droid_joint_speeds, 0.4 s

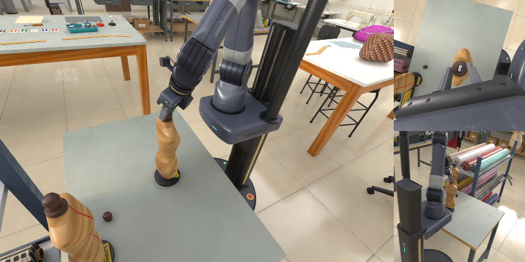R joints -34 20 103 -28 64 -76, 398 117 1075, 17 -39 -91, -84 -54 7, 36. Torso joints 580. Base. Camera 576 607 1448, -40 -65 -65, -89 45 9

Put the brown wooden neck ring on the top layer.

[0.00, 0.02, 0.01, -0.01, -0.03, 0.02, 1.00, 0.000, 0.000, 0.000, 0.000]
